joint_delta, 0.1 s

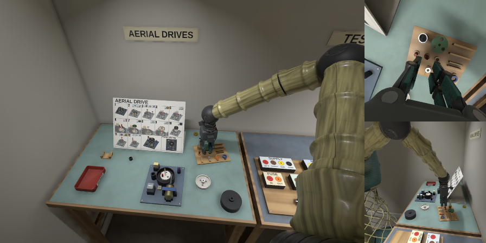R joints 120 57 25 105 -81 -49 -126, 658 -468 894, -1 0 -100, -33 -94 0, 29. Torso joints 775. Base. Head -28 39. Camera 126 -41 1634, 69 -36 -63, -46 -89 0

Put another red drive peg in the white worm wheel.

R497499499499499504500493 B500500500
